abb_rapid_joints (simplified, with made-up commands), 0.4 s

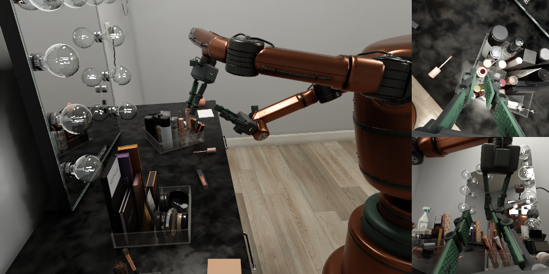R joints 72 9 -73 36 -142 -66 18, 679 244 115, 17 81 57, 90 -37 25, 40. L joints 99 55 -78 64 -109 101 105, 745 352 148, 10 48 -87, 98 -19 0, 18. Torso joints 248. Camera -116 1161 564, 63 -65 -42, -73 -68 -5
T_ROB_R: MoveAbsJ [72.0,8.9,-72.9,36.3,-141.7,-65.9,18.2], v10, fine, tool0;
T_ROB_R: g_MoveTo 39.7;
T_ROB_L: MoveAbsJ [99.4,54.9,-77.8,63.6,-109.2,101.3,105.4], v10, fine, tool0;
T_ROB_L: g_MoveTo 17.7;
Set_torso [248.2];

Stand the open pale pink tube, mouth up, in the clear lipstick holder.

T_ROB_L: MoveAbsJ [99.0,54.5,-77.9,63.1,-109.4,100.9,105.3], v10, fine, tool0;
T_ROB_L: g_MoveTo 9.2;
